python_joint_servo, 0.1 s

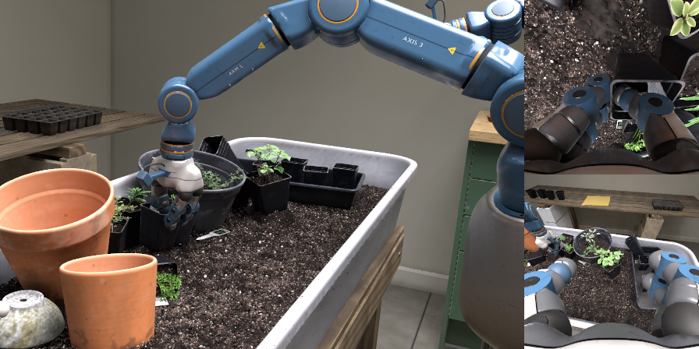R joints 11 31 51 126 9 -21 43, 448 146 406, 55 77 -31, 81 -59 -4, 78, tips 0 -51 116, 15 49 117, -15 49 117. L joints 35 51 -37 67 29 50 143, 386 639 92, 11 -1 -99, 82 56 9, 0, tips 0 13 116, 15 -7 119, -15 -9 120. Torso joints 222. Camera -673 929 455, 89 -39 -25, -39 -92 6
right.servo_j([0.199, 0.535, 0.899, 2.199, 0.166, -0.359, 0.753])
right.gripper.move(0.078)
right.move_thumb(0.000, -0.051, 0.116)
right.move_index(0.015, 0.049, 0.117)
right.move_middle(-0.015, 0.049, 0.117)
left.servo_j([0.608, 0.894, -0.643, 1.167, 0.506, 0.878, 2.490])
left.gripper.move(0.000)
left.move_thumb(0.000, 0.013, 0.116)
left.move_index(0.015, -0.007, 0.119)
left.move_middle(-0.015, -0.009, 0.120)
torso.move(0.222)

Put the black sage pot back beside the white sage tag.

right.move_index(0.015, 0.050, 0.117)
left.servo_j([0.600, 0.889, -0.652, 1.177, 0.511, 0.875, 2.514])
left.move_thumb(0.000, 0.009, 0.114)
left.move_index(0.015, -0.008, 0.119)
left.move_middle(-0.015, -0.006, 0.118)
